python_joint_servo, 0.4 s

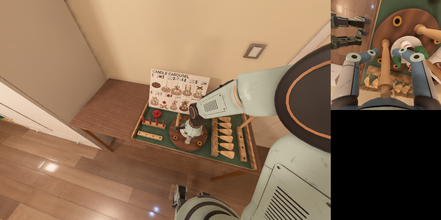R joints -24 18 127 -6 28 38, 330 157 134, 0 0 -100, 99 -16 0, 34, tips 0 -25 147, 22 13 146, -21 12 147. Torso joints 282. Base. Camera 44 228 743, 57 15 -81, 25 -97 0
arm.servo_j([-0.422, 0.310, 2.220, -0.102, 0.496, 0.669])
arm.gripper.move(0.034)
arm.move_thumb(0.000, -0.025, 0.147)
arm.move_index(0.022, 0.013, 0.146)
arm.move_middle(-0.021, 0.012, 0.147)
torso.move(0.282)
base.move(0.000, 0.000, 0.000)

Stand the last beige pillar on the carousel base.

arm.servo_j([-0.430, 0.177, 2.185, -0.080, 0.664, 0.650])
arm.gripper.move(0.035)
arm.move_thumb(0.000, -0.026, 0.147)
arm.move_middle(-0.022, 0.013, 0.146)
